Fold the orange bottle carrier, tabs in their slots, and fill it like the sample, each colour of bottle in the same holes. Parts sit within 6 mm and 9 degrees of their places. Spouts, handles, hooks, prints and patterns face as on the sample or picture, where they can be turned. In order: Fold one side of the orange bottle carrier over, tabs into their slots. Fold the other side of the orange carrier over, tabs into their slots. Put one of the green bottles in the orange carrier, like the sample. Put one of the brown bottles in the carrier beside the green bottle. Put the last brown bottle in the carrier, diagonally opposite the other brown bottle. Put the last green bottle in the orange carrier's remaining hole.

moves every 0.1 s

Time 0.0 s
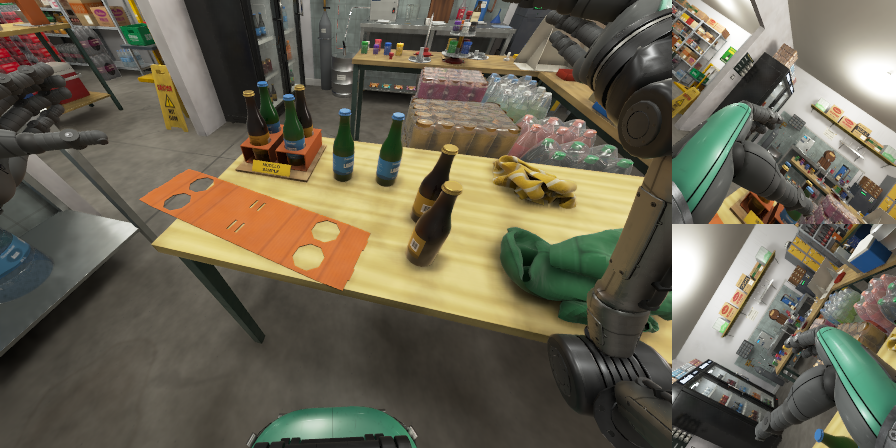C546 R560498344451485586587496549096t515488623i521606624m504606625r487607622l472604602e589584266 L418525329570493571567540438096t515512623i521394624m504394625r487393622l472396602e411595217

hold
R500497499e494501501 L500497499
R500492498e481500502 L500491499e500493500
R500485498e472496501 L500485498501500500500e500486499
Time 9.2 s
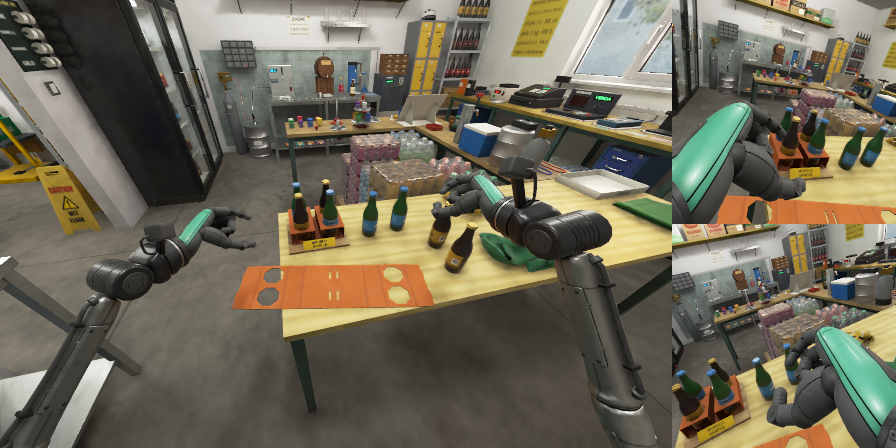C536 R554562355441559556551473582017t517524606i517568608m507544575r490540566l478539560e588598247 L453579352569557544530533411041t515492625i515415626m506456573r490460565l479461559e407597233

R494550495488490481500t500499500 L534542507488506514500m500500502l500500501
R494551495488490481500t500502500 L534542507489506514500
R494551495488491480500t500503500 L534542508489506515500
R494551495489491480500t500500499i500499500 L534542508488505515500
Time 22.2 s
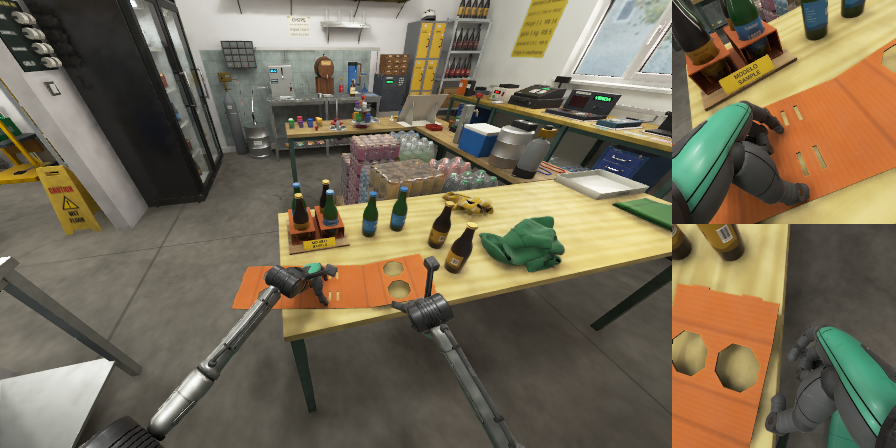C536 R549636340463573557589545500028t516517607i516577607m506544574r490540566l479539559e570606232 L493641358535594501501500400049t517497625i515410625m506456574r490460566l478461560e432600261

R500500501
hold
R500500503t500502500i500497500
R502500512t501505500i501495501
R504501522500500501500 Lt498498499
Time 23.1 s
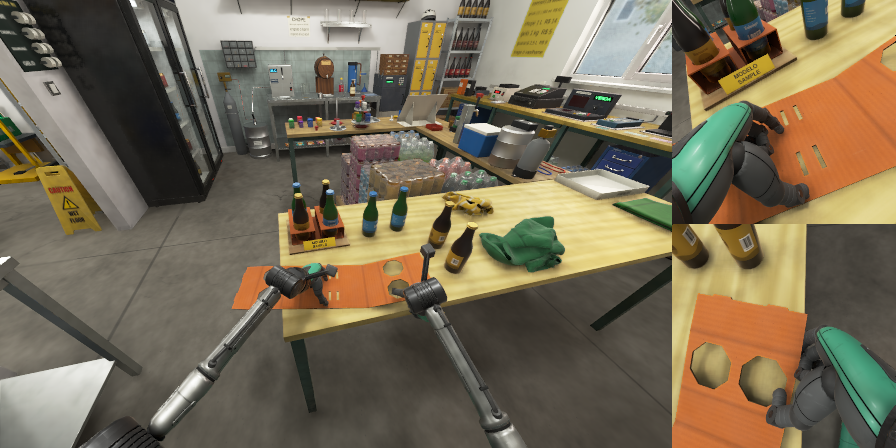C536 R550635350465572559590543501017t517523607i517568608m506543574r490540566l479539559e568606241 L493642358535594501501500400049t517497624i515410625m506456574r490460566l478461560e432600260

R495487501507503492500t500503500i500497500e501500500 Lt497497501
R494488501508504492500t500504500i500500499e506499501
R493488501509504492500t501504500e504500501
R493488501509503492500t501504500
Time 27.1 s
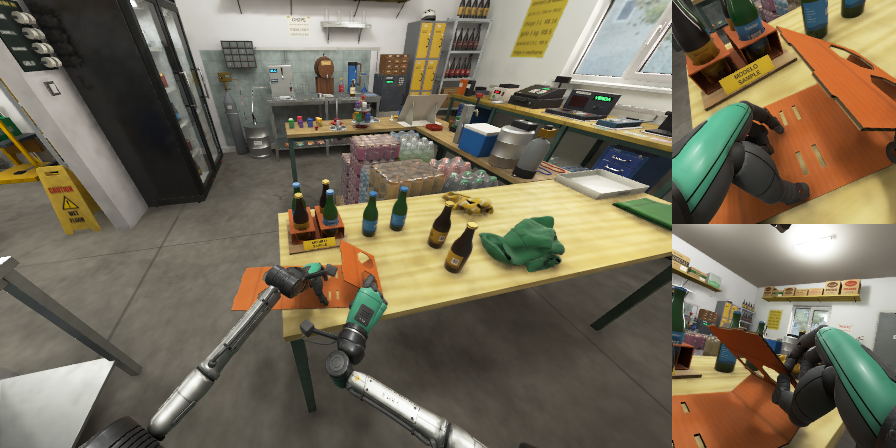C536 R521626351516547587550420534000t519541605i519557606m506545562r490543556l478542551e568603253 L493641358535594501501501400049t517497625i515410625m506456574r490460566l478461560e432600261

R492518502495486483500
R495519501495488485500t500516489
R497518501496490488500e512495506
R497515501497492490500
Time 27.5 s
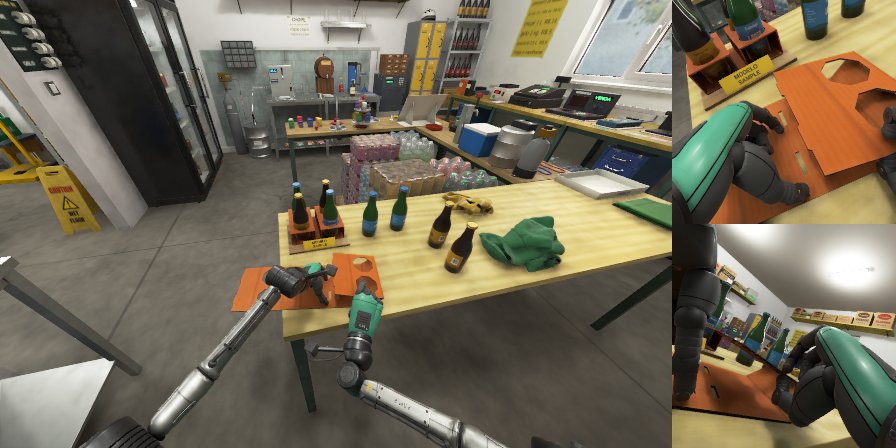C536 R518634351513549586522414546000t519540606i519557606m506545562r490543556l478542551e573602255 L493641358535594501501501400049t517497624i515410625m506456574r490460566l478461560e432600261

R498510501498494494500
R498505501t500517487i503485491
hold
Rt502518485i502488496 Lt497499500
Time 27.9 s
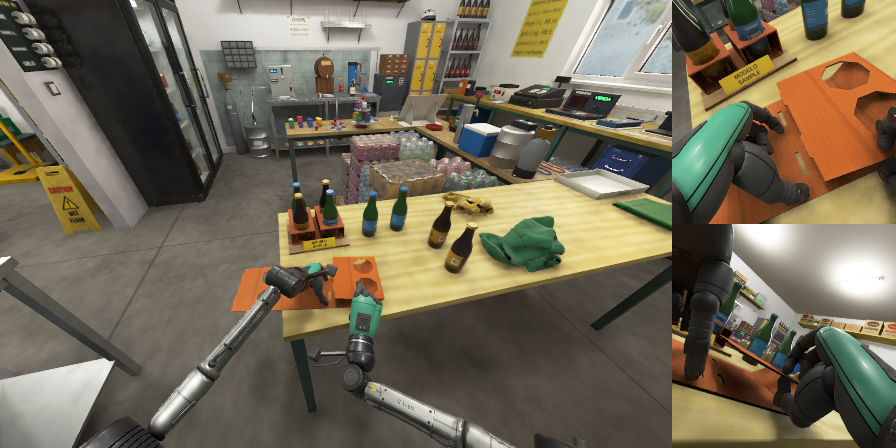C536 R518636351511549586517414547000t517539607i520554602m506545562r490543556l478542551e575601255 L493641358535594501501501400049t517497624i515410625m506456574r490460566l478461560e432600261

Rt503519485i502490498
Lt497500500i499499501
L500503502494499500500t497502500i499497501
Rt503520483i502490498 L500500505485499499500i500498500e499488525
L499498507479499499500t499502500e499481535
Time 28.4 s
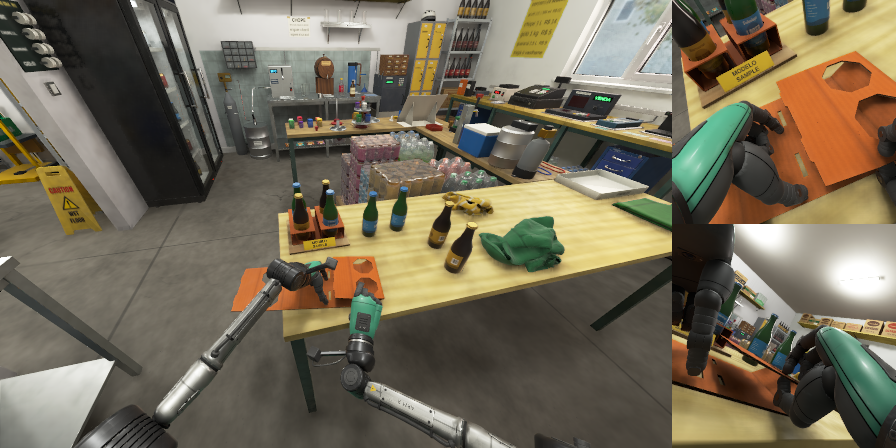C536 R517636352511549586517414547000t517539607i519554602m506545562r490543556l478542551e575601256 L493640359536593492502491400050t515498624i515409626m506456574r490460566l478461560e432597266

L498498508476499499500e502476539
L498498508475498499500i499496499e509474538
L498498507475498499500i499495500e517473535
Rt503520482i501490499 L500499505479494499500i499493499
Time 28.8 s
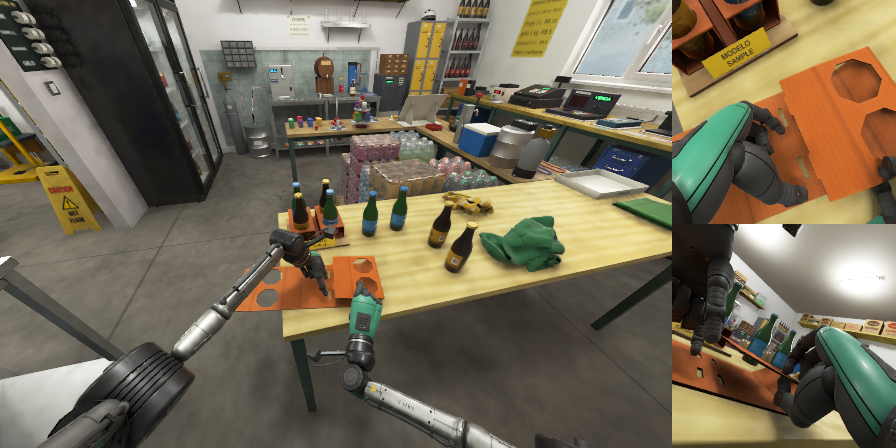C536 R517636351511549586517414547000t517539607i520554602m506545562r490543556l478542551e575601255 L493637361537585463504459409050t514499624i516411626m506456574r490460566l478461560e436587281

L502500503485488500500i498493499
L503502501491482501500i498492499
L504503500495478503500i498492499
Rt504521481i496492498 L505503499497477503500i498491499
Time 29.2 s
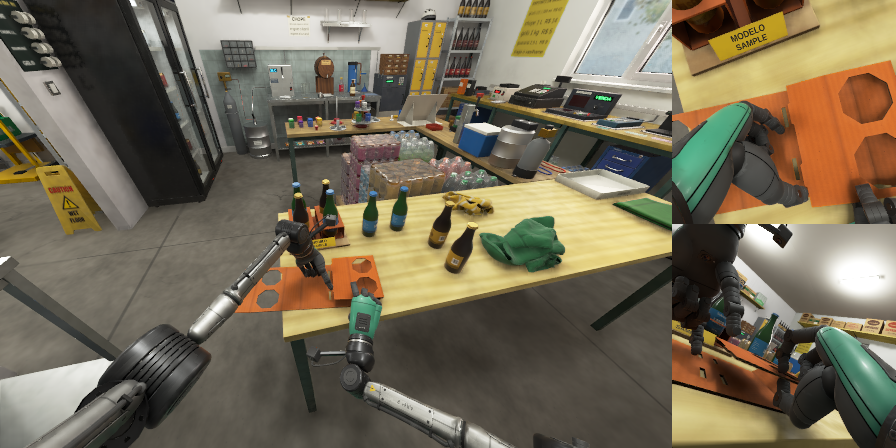C536 R517636351511549586517414547000t517538608i525554604m506545562r490543556l478542551e574601255 L495636362546580462524447419051t514499624i516411626m506456574r490460566l478461560e441585284

L506504499498476504500
L506506497502482506500i498490498
L504508495508490508500
L503509493512498509500
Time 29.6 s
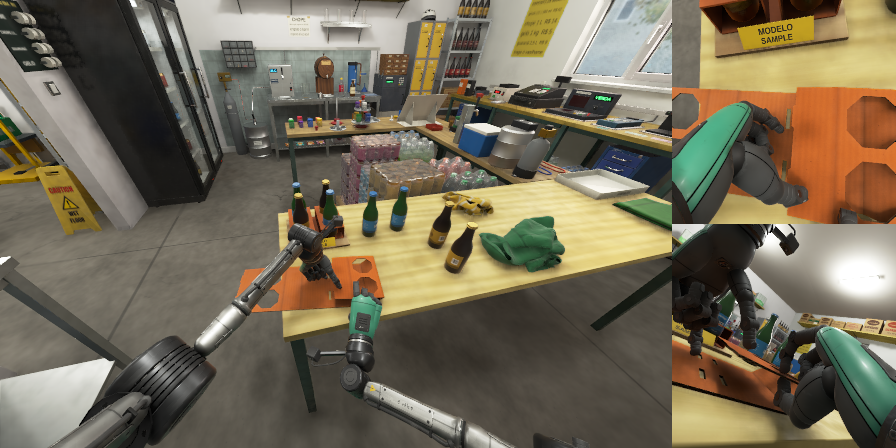C536 R517636351510549586517414547000t517539607i523554604m506545562r490543556l478542551e574601255 L498636363547586479548455425052t515499624i515409626m506456574r490460566l478461560e442588280

L502510492514502510500i498491498
Rt505521480 L501509493509503508500i498491498
hold
L498506498500500501500
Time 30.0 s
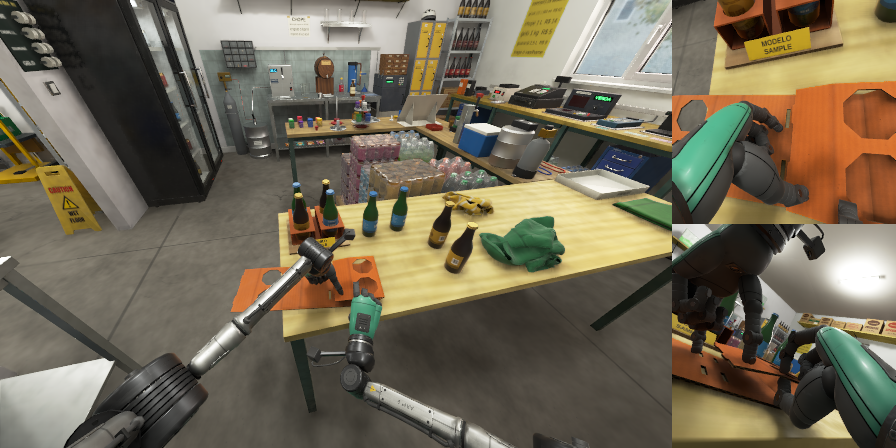C536 R517636351511549586517414547000t517539607i523554604m506545562r490543556l478542551e574601255 L499638361538592491549472418053t515499625i515406625m506456574r490460566l478461560e440591277

hold
Rt505521479i497491499
Li499494499
R499495501499499500500
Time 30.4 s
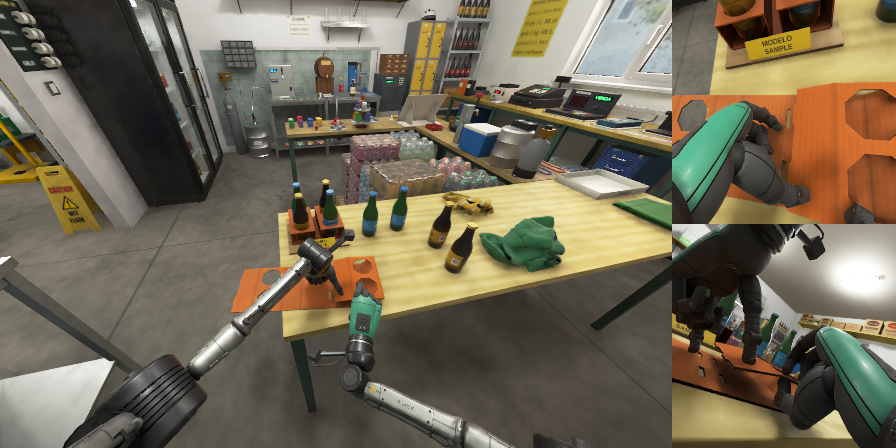C536 R517636351511549586517413547000t517538607i519555605m506545562r490543556l478542551e574601255 L498638361538592492549472418055t516500624i514404625m506456574r490460566l478461560e440591276

R497491502499498501500t506522479i501492499 L499505499499500501500
R495488502499499502500 L499505499499501501500i500497500
R493487501499500502500 L498506498499503501500t498498500i500497500
R491489500499501502500 L498507497499505501500t497498500i500498500
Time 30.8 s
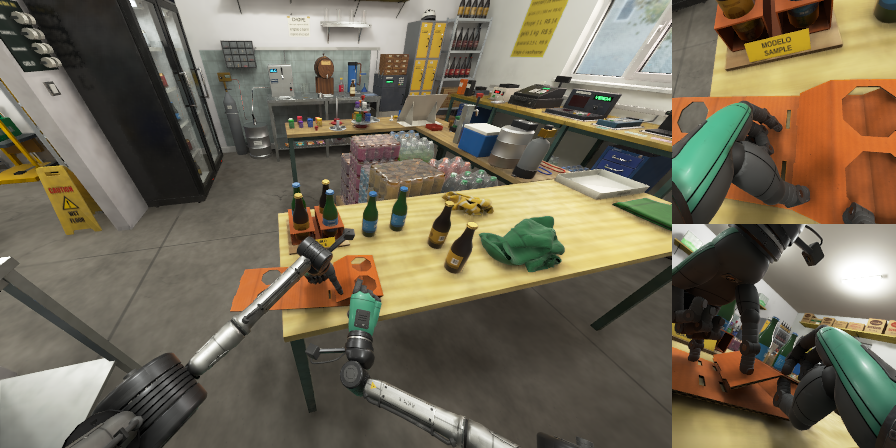C536 R516633352509550586517414548000t517538607i519555605m506545562r490543556l478542551e575601256 L498637361537592491548472417054t516500624i514405625m506456574r490460566l478461560e439591277

R489489499499501503500 L498507497499506501500t498497500i501501500
R488492499 L498507497500506501500t501493501i501507501m500500498r500500499l501500499
R488495500499501502500 L498507498500506501500t502490501i501511501m500500497r500500497l501500497
R487497500499501502500 L499506497500506501500t502493501i500509501m500500497
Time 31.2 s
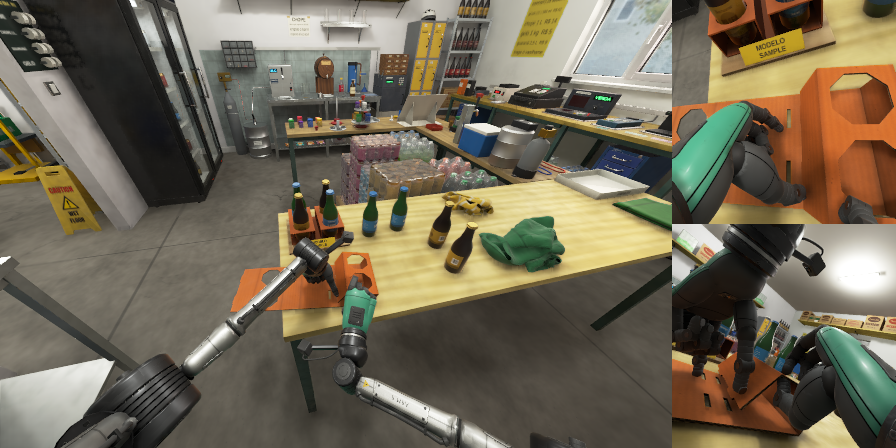C536 R513630352509550586520414548000t517538607i519555605m506545562r490543556l478542551e573602256 L497638361535593489542474413051t513497625i515406625m506456573r490460565l479461559e437591276

R487498500499501502500 L500506497499505500500t502497500i500506500m500500497r500500497l501500497
R489499500499501502500 L500506497499504500500t502501500i499502500m500500497r500500497
R491501500499500503500 L500506497499503501500t502503500i499501500m500500497r500499498l500499498
R492502500499500503500 L501505497500503501500t502504500i499500500
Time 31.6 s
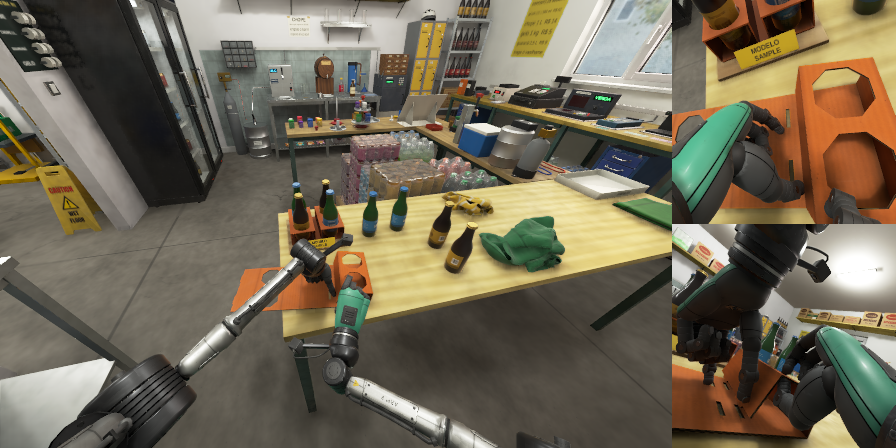C536 R508629351509550586523415547000t517539606i519555605m506545562r490543556l478542551e569602256 L496638360533594487535476410044t513492625i515410626m506456569r490460561l479460555e436591276

R493503500499501502500 L500505497500503501500t502505500i500499500m500500501r500499501l500500501
R494503501
R496502501 Lm500500502r500500502l500500502
Lt503504500m500500502
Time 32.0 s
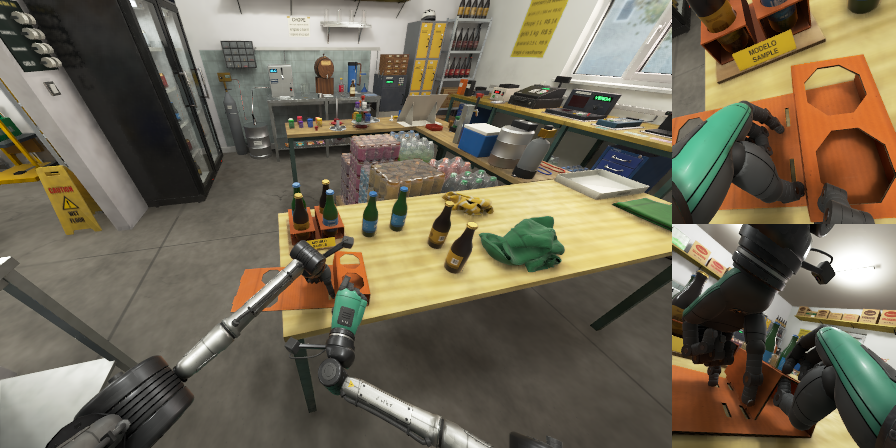C536 R507629351509550586525415547000t517539606i519555605m506545562r490543556l478542551e567603256 L496639360531594488533477408046t512494625i516409626m506456570r490459562l479460556e435591276

Li499499500m500500502r500500502l500500501
Lm500500502l501501501
R498502501 L501504499499499500500t502504500
R498503501 L502504499499497500500e501499502
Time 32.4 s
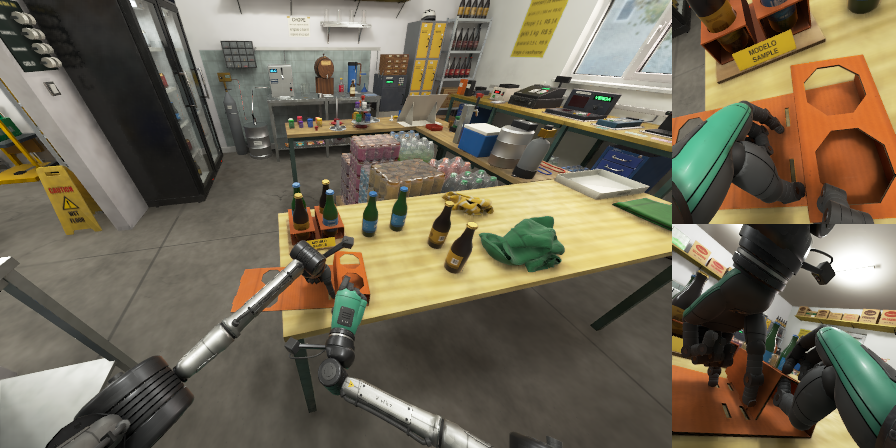C536 R507629351509550586525415547000t517539606i519555605m506545562r490543556l478542551e567603256 L496639360531594488533477408046t512494625i516409626m506456572r490459564l479461558e435591276

R498504501 L502504499498496500500l500500501
R498505501 L502504499498496500500r500500501
L502504499498497499500m500500501
Lt504503500
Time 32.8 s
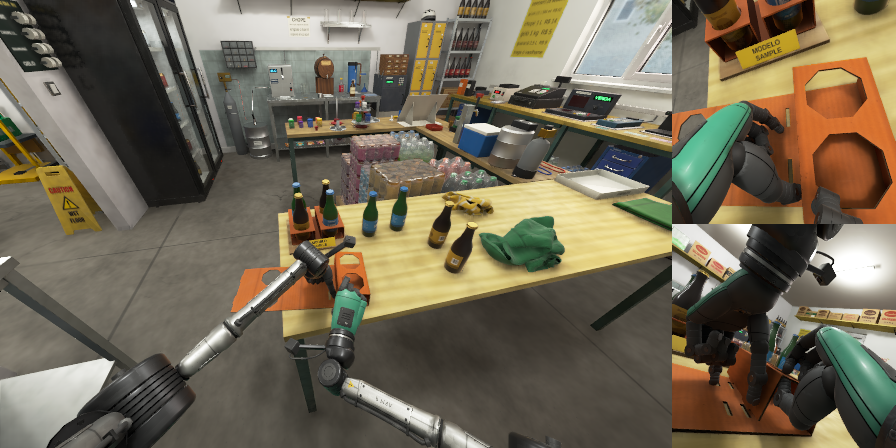C536 R507630351509550586525415547000t517539606i519556605m506545562r490543556l478542551e567603256 L496639360531594490537478410048t511495625i515409626m506456572r490459565l479461559e436591276

hold
hold
R498505501 L501504499498499500500
R498506501 L501504499498498500500
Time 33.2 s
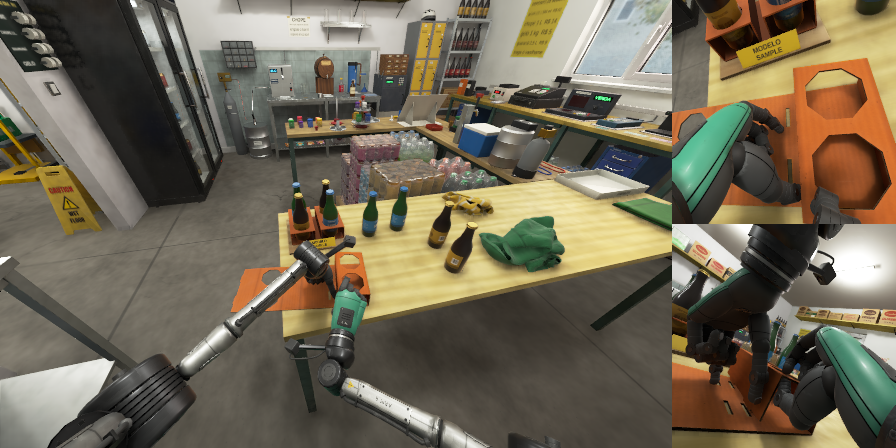C536 R507630351509550586525415547000t517539606i519556605m506545562r490543556l478542551e567603256 L497639360532594490538477410048t511496625i515409626m506456573r490459565l479461559e436591277

R498506501
R498506501 Lt504502500
R499507501
R499507501 Lm500500499
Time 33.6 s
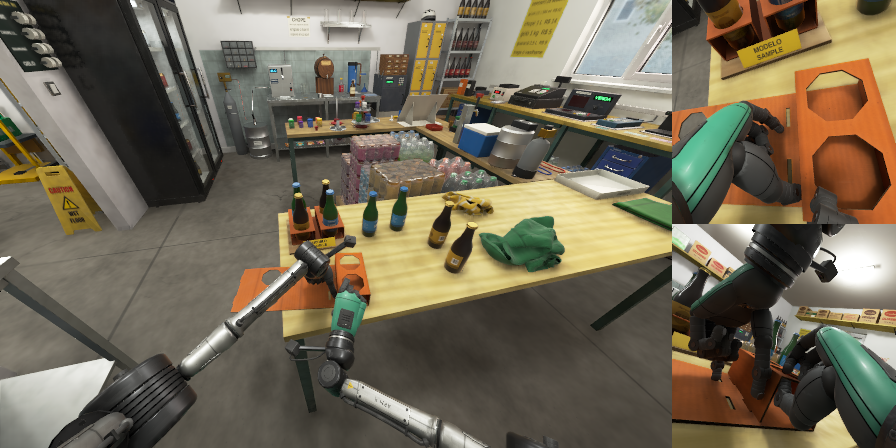C536 R507632351509550586525415546000t517539606i519556604m506545562r490543556l478542551e566603256 L497639360532594490539478411048t511496625i515408626m506456573r490459565l479461559e436591277

R498507501
R498508501
R499509501
R499509501
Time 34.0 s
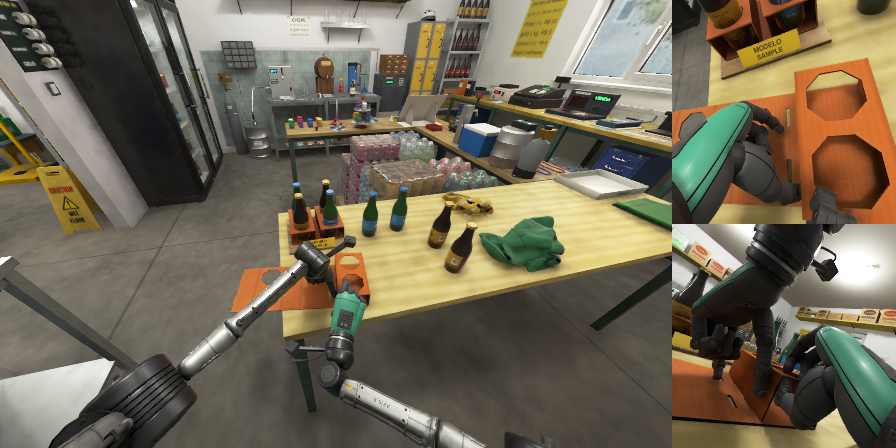C536 R506632351509549586525415546000t516540606i519557604m506545562r490543556l478542551e566603257 L497639360532594490539478411048t511496625i516408626m506456572r490459565l479461559e436591277

hold
Lm500500501
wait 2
R499506502t503512491i500494501 Lt504503500
R499503502t501500500i500499500 Lt504504500i500499500
R500503501t500499500i500501500 Lt504505500i500498500m500500501r500500501l500500501
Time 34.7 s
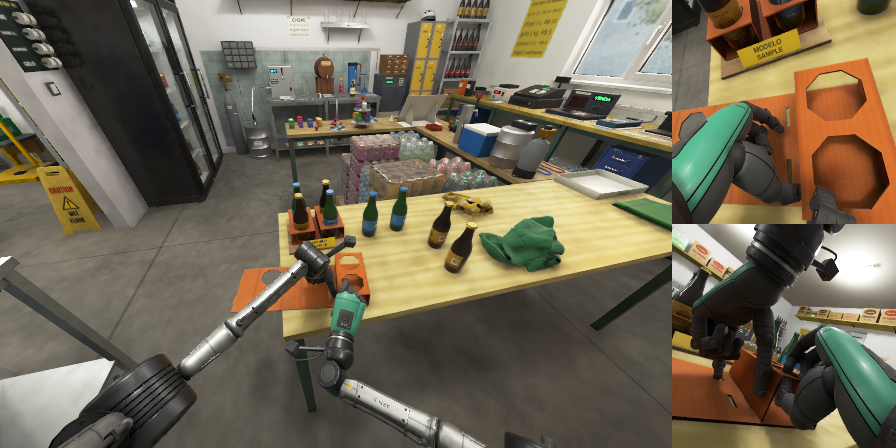C536 R506632351509550586525415547000t516539606i519557604m506545562r490543556l478542551e566603256 L497639360532594490539478411048t511496625i516408626m506456573r490459565l479461559e436591277

R501503501t501499499 Lt504506500i500497500
R503502501t501499499i500503501 Li499496500
R505502500t500498500i499503501 Lt505506499i499495499
R505501495t500488501i498511502m500499504r500498504l501498502 Lt506507499i499494499
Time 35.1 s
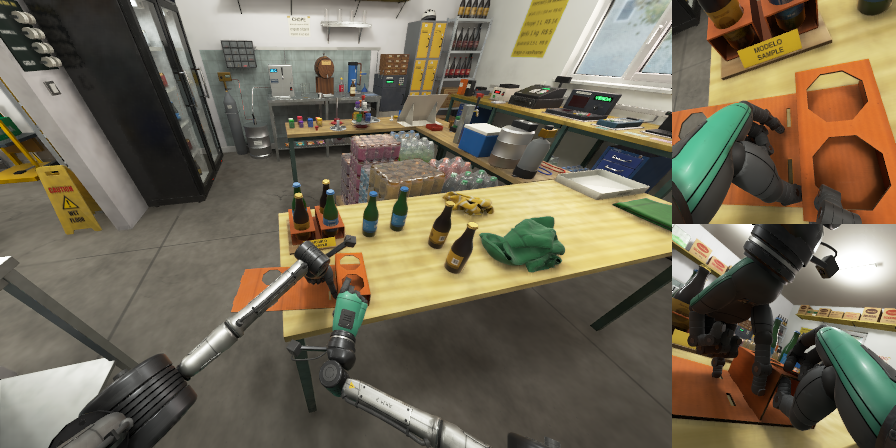C536 R508633351509551586525416547000t517537606i519560604m506545562r490543556l478542551e567603256 L497639360532594490539478411049t511497625i516409626m506456574r490459566l478461560e436591276

R504500488t500485501i498516502m500498507l501498503 Li498493499
R505499483t499482501i497519508m500498507r500498507l500498506 L500503499498502499500t507508499
R506499480t498485506i498518515m500500507 L499501499498504499500t507508499i498492498
R506499480t498485513i499514517m500500505 L498496499t508508499i499491498
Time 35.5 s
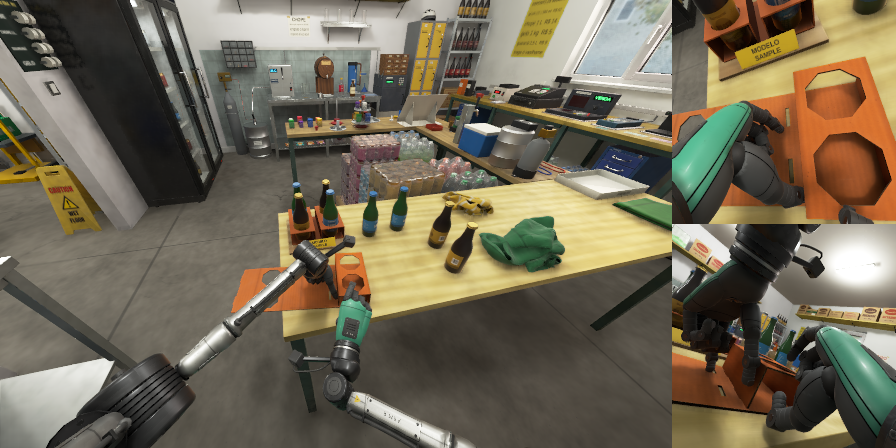C536 R510632344508551586525416548030t516518609i515582615m506543571r490541563l478539557e571603252 L496638360532594488536477409055t515501624i515406626m506456574r490459566l478461560e436591276

R505499483t500489514i500506511r500500502l501500502 L497488499499500500500t506506499i499493498
R503499489t500493508i500502504r500500502 L494473499t500500501i500501500
Ri500499499r500500502l501500502 L492465499t497496501i501504501
Rl500500501 L494476500t496495501i501504501
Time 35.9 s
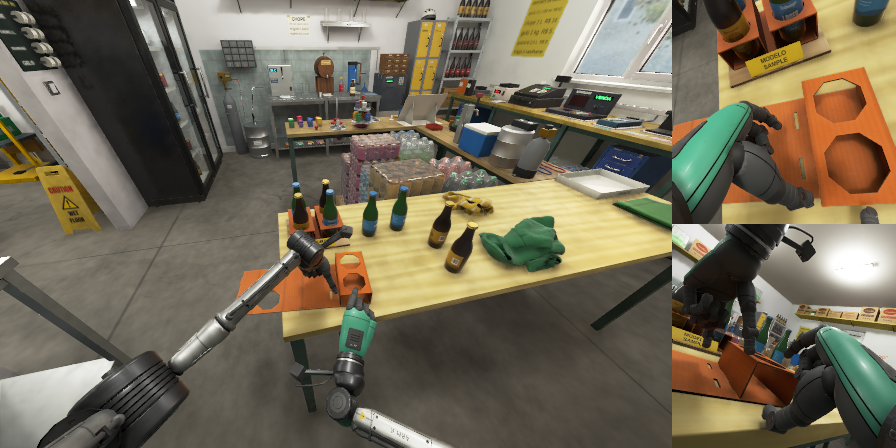C536 R511632339509551586525416548045t515506622i515589625m506543574r490541565l479539559e573603248 L494629359532594488536476410060t518505624i514403625m506456574r490459566l478461560e433590277

Rt500499501 L498492500
Lt498499500i500501500
Rt499499501
R500499501499500501500t500498501i500502502 L499500499500499499500t499498500i500504500
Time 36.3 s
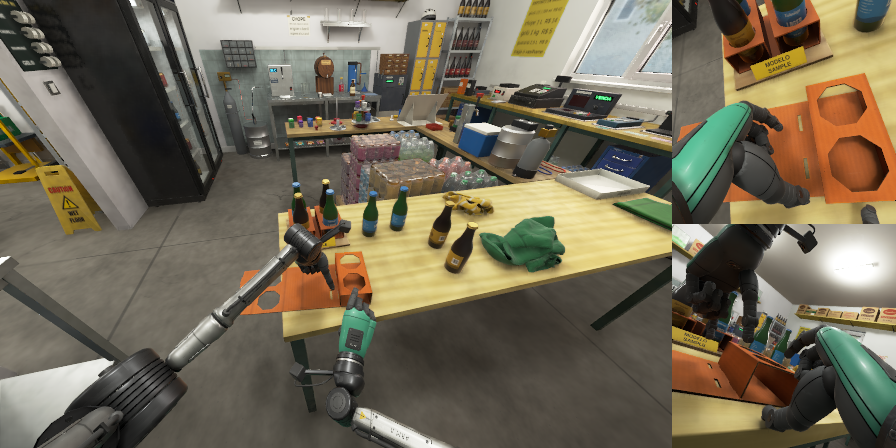C536 R511632339509551586525416548045t515505623i515589623m506543574r490541566l479539560e573603248 L494627359532594488536476410056t515502625i515405625m506456574r490459566l478461560e433589277

R500493502494497502500t500497502 L491500495500494497500t500494499i500509494
R500486505487493503500e520494502 L481500491500487494500t500491494i500513486
R500480508482490504500e526491504 L473500487500481491500t500489486i501512483
R499476510479489505500e525489507 L469501484499477489500t501489484i500503493
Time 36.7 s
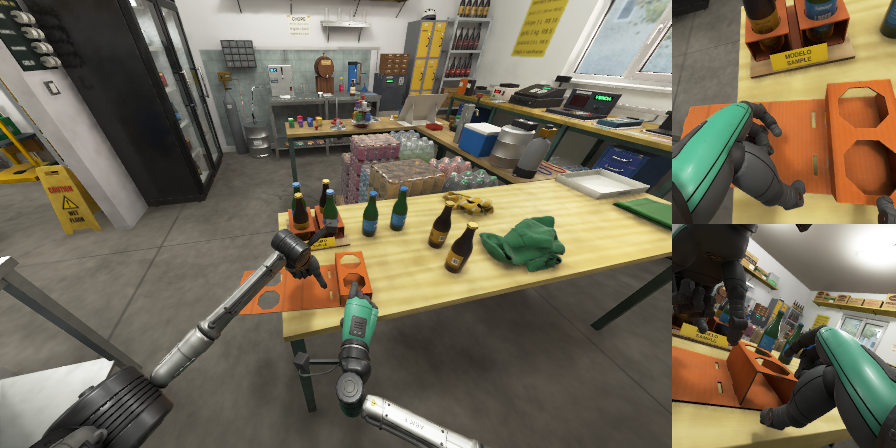C536 R510627341499565576524426563050t515502625i515591625m506543574r490541566l479539560e580601249 L487626356541591494549473417037t515491618i515420612m506456574r490459566l478461560e428593271

R498475513477488505500e520488513 L467502482499475488500t500496491i500502496
R496477517476487505500e516487520 L466502482500475488500t500499498i500500499
R494482520475487505500e510486528 L466502481500475488500t500497500i501504498m500500499r500500499l501500499
R493487523475487506500e505484533 L466501481499475487500t500498497i500501499m499500500r500501500l501500500
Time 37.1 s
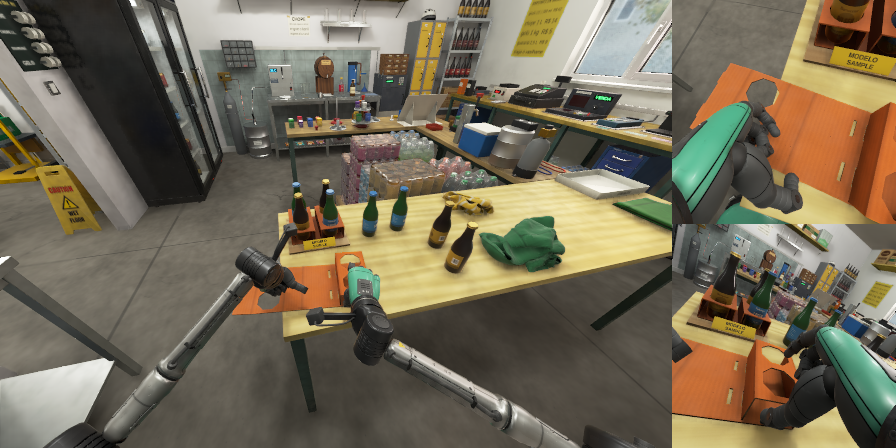C536 R508619347482586548515454588050t515502625i515591625m506543574r490541566l479539560e587595257 L473627349556582512570461440031t516486610i516422608m506456574r490459566l479461559e420598256

R492493524476487506500e501482535 L467502482499475487500t500498500i500502500m499500500
R492498524477488505500e497482535 L468502482500475488500t500500498i500499499m500500501
R493503521479489505500 L468504482500474488500t500500499i500499500
R495507517482491505500 L469507482499474488500e499505466
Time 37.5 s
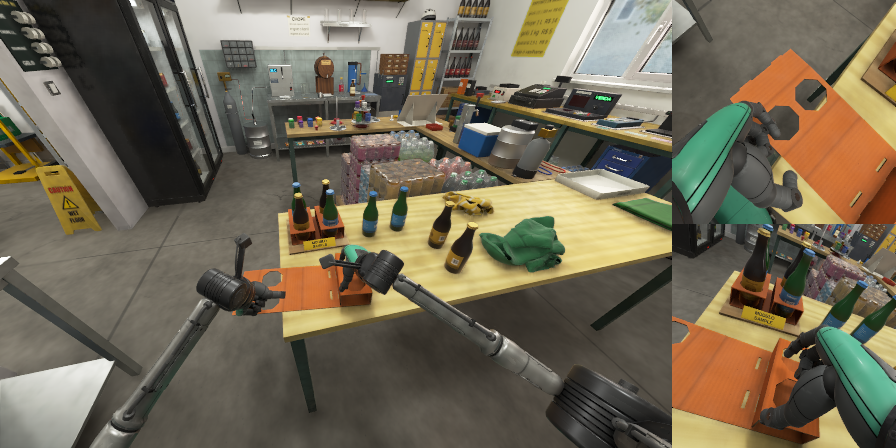C536 R505618356469594513500486599050t515502625i515591625m506543574r490541566l479539560e586588272 L459628342562571535579446469029t516484607i516423607m506456574r490460566l479461560e418601240

R497513510488494503500 L473514483499475488500
R499516503493497502500 L478520486500477489500
R500512500497499501500 L487526491500480491500
L496529496500484493500
